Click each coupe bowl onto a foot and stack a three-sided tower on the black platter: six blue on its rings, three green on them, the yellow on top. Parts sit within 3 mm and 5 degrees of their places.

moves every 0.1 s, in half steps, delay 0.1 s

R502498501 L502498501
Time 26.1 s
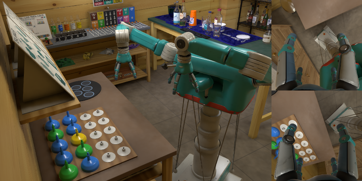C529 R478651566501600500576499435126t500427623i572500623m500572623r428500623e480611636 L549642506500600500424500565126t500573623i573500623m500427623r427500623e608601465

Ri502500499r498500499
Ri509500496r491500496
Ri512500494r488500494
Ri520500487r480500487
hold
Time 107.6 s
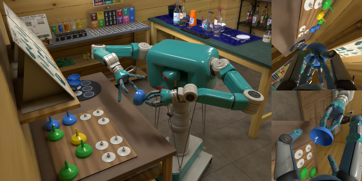C529 R490661531553556436456454423100t500443623i596500608m500556623r406500610e434643630 L510665516406526520480502402010t500513624i513500623m500489623r489500623e632664502

Li489501495m502509496r506501497 B487518564
Li489501495m502509496r506501497 B492520552
R498500499 L498500499i489501494m502509495r506501497 B497521537
L498498501i489501494m502509495r506501497 B495522518
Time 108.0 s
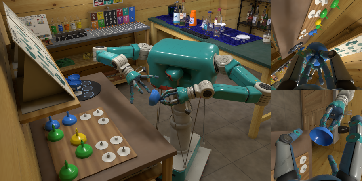C529 R505661527560556443466454418100t500443623i596500608m500556623r406500610e437643619 L528665515404527508493502400010t500513623i513500623m500489624r489500623e650664517

R499498502 L498498501500502500500i489501494m502509495r506501497 B485523493
Li489501495m502509496r506501497 B472522490
R505490510 Lt501491496i489501495m502509496r506501497 B461520489
Li489501495m502509496r506501497 B451518481
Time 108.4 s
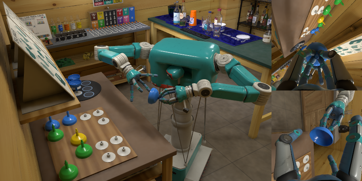C529 R503661537558556441462454420100t500443623i596500608m500556623r406500610e441643632 L525666524405527513487502401010t500513624i513500623m500489623r489500623e648665520

R499498504 L499496504i489501494m502509495r506501497 B445516475
L499496504i489501494m502509495r506502497 B442513472
Li489501494m502509495r506502497 B441510472
Li489501495m502509496r506502497 B444507473
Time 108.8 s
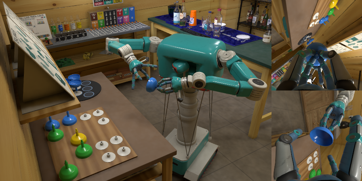C529 R505661568549556433452454426100t500443623i596500608m500556623r406500610e456643670 L525665552407527526474502404010t500513624i513500623m500489624r489500623e646665530

Li489502495m502509496r506502497 B450504478
R499498498 Li489502495m502509496r506502497 B460502481
Li489502494m502509495r506502497 B471501486
Li489502494m502509495r506502497 B484500495
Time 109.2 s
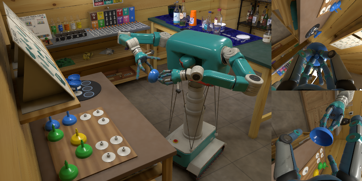C529 R511661594541556428444453432100t500443623i596500608m500556623r406500610e473643702 L529665576411527536463502407010t500513624i513500623m500489624r489500623e646665542

Li489502494m502509495r506502497 B498500500
Li489502494m502509496r506502497 B510500496
Li489502494m502509496r506502497 B521499485
Li489502495m502509496r506502497 B533499472
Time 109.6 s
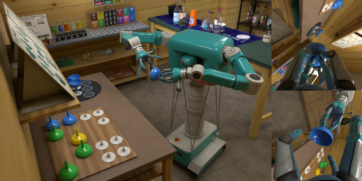C529 R512661596541556428443454432100t500443623i596500608m500556623r406500610e475643704 L529666578411527537463502407010t500513624i513500623m500489624r489500623e647665543

Li489502494m502509495r506502496 B543498460
R496500501 L496500501i489502494m503509495r506502497 B552496454
Li489502494m503509495r506502497 B558495452
Li489502494m503509495r506502497 B562493454
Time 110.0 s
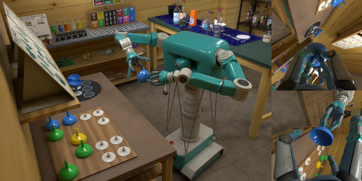C529 R488661592533556424436454438100t500443623i596500608m500556623r406500610e461643704 L504665572415527546453502412010t500513624i513500623m500489623r489500623e612665522

Li489502494m503509495r506502497 B564491460
Li489502494m503509496r506502497 B564491468
Li489502494m503509496r506502497 B561490479
Li489502494m503509496r506502497 B555489486
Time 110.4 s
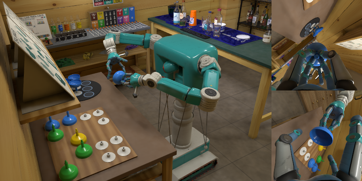C529 R459661594521556420428454449100t500443623i596500608m500556623r406500610e451643707 L472666572423527558440502420010t500513624i513500623m500489623r489500623e576665507

R504496499 L504496499i489502494m503509495r506502497 B547489492
Li489502494m503509495r506502497 B538488499
Li489502494m503509495r506502497 B527488506
Li489502494m503509496r506502497 B515487513
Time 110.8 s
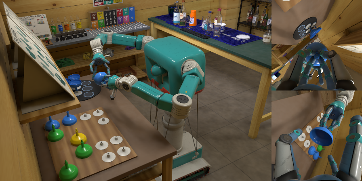C529 R436661594513556418423454456100t500443623i596500608m500556623r406500610e439643708 L446666570429527565433502426010t500513624i513500622m500489623r489500623e544664497

Lt501491495i489502494m503509496r506502497
Lt501491495i489502495m503509496r506502497
Lt501491495i489502494m503509495r506502497
Lt501491496i489502495m503509496r506502497
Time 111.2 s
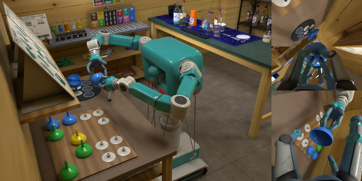C529 R434661589515556419424454454100t500443623i596500608m500556623r406500610e434643704 L445665566428527564434502425010t500513623i513500622m500489624r489500623e544664495

Li489502494m503509495r506502497
Lt501491496i489502495m503509496r506502497
Lt501491495i489502494m503509495r506502497
Lt501491495i489502494m503509495r506502497
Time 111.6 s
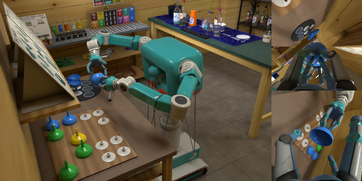C529 R434661590515556418424454454100t500443623i596500608m500556623r406500610e434643704 L445666567428527564434502424010t500513624i513500623m500489624r489500623e544665495

Li489502494m503509495r506502497
Lt501491496i489502495m503509496r506502497
Lt501491496i489502495m503509496r506502497 B504500500
Lt501491496i489502495m503509496r506502497 B515500501
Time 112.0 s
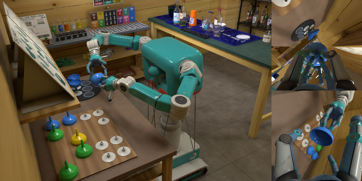C529 R433661590515556418424454454100t500443623i596500608m500556623r406500610e434643704 L444666567428527564434502424010t500513623i513500622m500489623r489500623e544665495

Lt501491495i489502494m503509495r506502497 B530500501
Lt501491495i489502494m503509495r505502497 B540500507
Li489502494m503509495r505502497 B540501511
Lt501491496i489502494m503509496r506502497 B532501512
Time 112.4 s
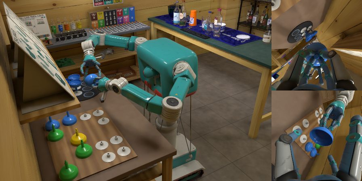C529 R422661586514556418423454455100t500443623i596500608m500556623r406500610e424643700 L433666563428527564434502425010t500513623i513500623m500489623r489500623e532665490

Li489502494m503509496r506502497 B519501510
Lt501491496i489502495m503509496r506502498
Lt501491495i489502494m503509495r505502497
Lt501491495i489502494m503509495r506502497
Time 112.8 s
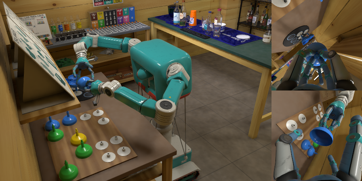C529 R415661580516556419425454453100t500443623i596500608m500556623r406500610e414643694 L426666557427527563435502424010t500513624i513500623m500489624r489500623e527664487

Li489502494m503509495r506502497
Lt501491496i489502495m503509496r505502498
Lt501491496i489502495m503509496r505502498
Lt501491496i489502495m503509496r506502498
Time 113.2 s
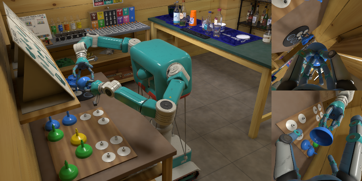C529 R415661580516556419425454453100t500443623i596500608m500556623r406500610e414643694 L426666557427527563435502424010t500513624i513500623m500489624r489500623e527665486

Lt501491495i489502494m503509495r506502497
Lt501491495i489502494m503509495r506502497
Lt501491495i489502494m503509495r505502497 B500500500
R501500496498500499500 Lt501491496i489502494m503509496r505502497
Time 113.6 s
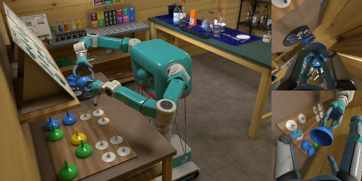C529 R415661580516556419425454453100t500443623i596500608m500556623r406500610e414643694 L426666557427527563435502424010t500513624i513500623m500489623r489500623e527665487

R500504487496498499500 Lt501491496i489502494m503509496r505502497
R499508475493496496500 Lt501491496i489502495m503509496r505502498
R499512462491494495500 Lt501491495i489502494m503509495r505502497
R504512459491496495500 Lt501491495i489502494m503509495r506502497
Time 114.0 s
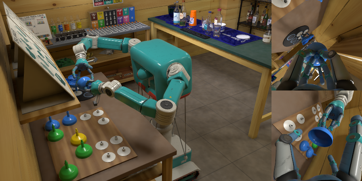C529 R415662576518553417425454454100t500443623i596500608m500556623r406500610e413645691 L426666557427527563435502424010t500513624i513500623m500489624r489500623e527665487

R511506464t500502500m500499500 Lt501491495i489502494m503509495r506502497
R511500476498500499500t500510500m500491500 Lt501491496i489502495m503509496r505502498
R508498486t500512500m500489500 Lt501491496i489502495m503509496r505502498
R506498493m500489500 Lt501491496i489502495m503509496r505502498
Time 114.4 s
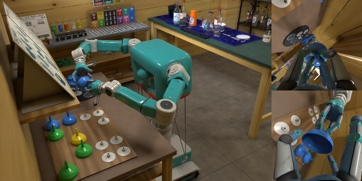C529 R416664569521549416425453454094t500447623i596500608m500554623r406500610e413649684 L426666557427527563435502424010t500513623i513500623m500489623r489500622e527665487

Rt500495500m500488500 Lt501491495i489502494m503509495r506502497
Rm500496500 Lt501491495i489502494m503508495r506502497
R502498501t500499500i499500501m500497500r499500499 Li489502494m503508495r506502497
Rt500506500i496500503m500492499r501500501 Lt501491496i489502494m503509496r505502497
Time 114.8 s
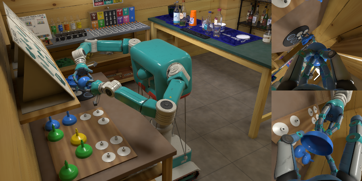C529 R416664568521549416424453454082t500448623i596500608m500543623r406500610e413649683 L426666557427527563435502424010t500513623i513500623m500489623r489500623e527665487

Rt500509500i495500504m500488498r504500504 Lt501491496i489502494m503509496r505502497
Ri495500504r506500505 Li489502494m503509496r505502497
Rt500512499i495500504m500485497r506500505 Li489502495m503509496r505502498
Rt500512499i495500504m500485497r505500504 Li489502495m503509496r505502498
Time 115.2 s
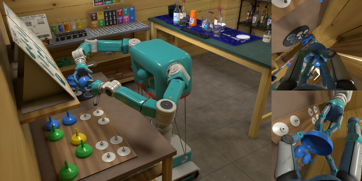C529 R416665568521549416424453454077t500451624i592500612m500541623r409500613e413649683 L426666557427527563435502424010t500512624i513500623m500489623r489500622e527665487

Ri494500504 Li489502495m503509496r505502498
Ri494500504m500485497 Lt501492496i490502495m503508496r505502498
Ri494500503r502500501 Lt500496498i496501498m501503498r502501499
Ri494500503 Lt500501500i501500500m500499500r499500500
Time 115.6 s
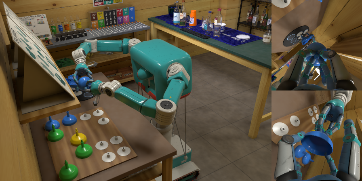C529 R416665568521549416425453454075t500453623i585500616m500541623r414500617e413649683 L426666557427527563435502424010t500512624i513500623m500489624r489500623e527665487

Ri494500503 Lt500502500i502500500m500498500r498500500
Lt500503500i503500500m500497500r497500500
Lt500503500i503500500m500496500r496500500
Ri497500502 Lm500497500r497500500
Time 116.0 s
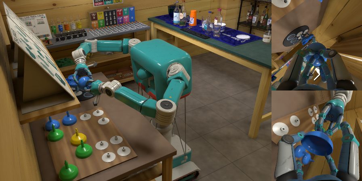C529 R416665568521549416424453454075t500452623i579500620m500541623r419500620e413649683 L426666557427527563435502424015t500515624i515500623m500487624r487500623e527665487

Li501500500m500497500
Lt500500499r499500500
R499496504 L503498497t500508499i507500500m500491499r491500500
R498496506 L506498493i508500500m500492500
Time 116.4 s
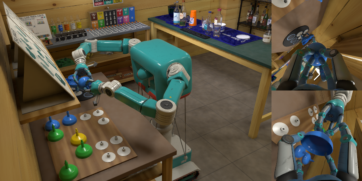C529 R416665568521549416425453454075t500452623i576500622m500541623r419500620e413649683 L426666557427527563435502424020t500517624i517500623m500484624r484500623e527665487

R497496510499496502500 L516496482t500506500m500493500
R498496512499492502500 L528494469498500499500
R503500505500482506500 L538492455490500497500
R511504493502468513500 L543490448480498496500
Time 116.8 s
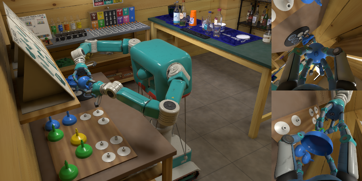C529 R415665569523549416426453452075t500452623i576500622m500541623r419500620e412650684 L429665552427527563435502424035t500525623i524500623m500476623r476500623e531665485

R521508479503454520500 L541488447464498494500
R530510469505442526500 L536490448448500491500
R536512465505438533500e516488403 L531490451438502490500
R539512461505440539500 L529492452432504490500
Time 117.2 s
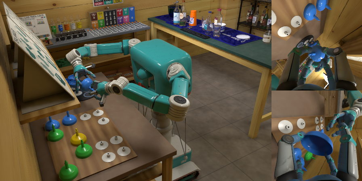C529 R420667566542556429454446430075t500452623i576500622m500541623r419500620e413654672 L438664540428546552436485425036t500525623i525500623m500475623r476500623e541655483

R539512461506444543500 L526494455431508492500
R539512461505446547500 L520496454431514494500
R539512461504452551500 L512502452430520496500
R540512464502456555500 L506506452432524497500
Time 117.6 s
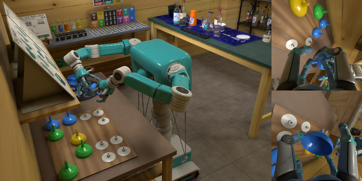C529 R428671557548574453507443418075t500452623i576500622m500541623r419500620e420648650 L443665529433570525430453446036t500525623i525500623m500475623r476500623e541645483

R542512464501460559500 L502508452436530498500
R542512464501464561500 L498512451440536499500
R541514466498468564500e535458467 L496514449442540499500
R536520471494472563500e528462477 L495512448444542498500
